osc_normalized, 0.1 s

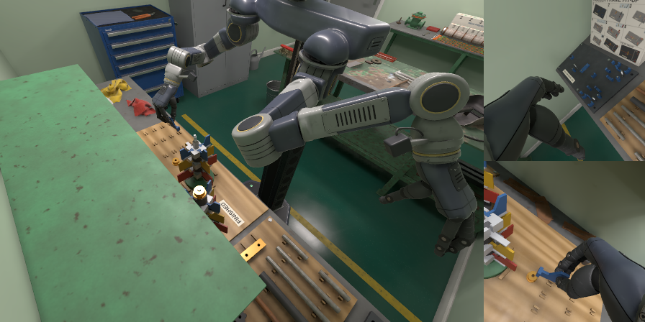R 436 -142 220, -6 12 -99, 95 32 -1, 0, tips 15 38 124, 24 53 126, 7 54 125, -10 43 56, -22 41 51. L 179 619 423, 0 0 -100, 2 -100 0, 96, tips 15 12 123, 21 -106 124, 4 -106 125, -13 -107 122, -28 -104 102. Base. Camera 584 617 791, -38 -56 -74, -86 50 7

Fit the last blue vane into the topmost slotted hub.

[-0.021, 0.145, 0.065, 0.003, 0.008, -0.027, 1.00, 0.000, 0.000, 0.000, 0.000, 0.000, 0.000, 0.000, 0.000, 0.000, 0.000, 0.000, 0.000, 0.000, 0.000, 0.000, 0.000, 0.000, 0.000, 0.000, 0.000, 0.000, -1.00, 0.000, 0.000, 0.000, 0.000, 0.000, 0.000, 0.000, 0.000, 0.000, 0.000, 0.000, 0.000, 0.000, 0.000, 0.000, 0.000, 0.000, 0.000]
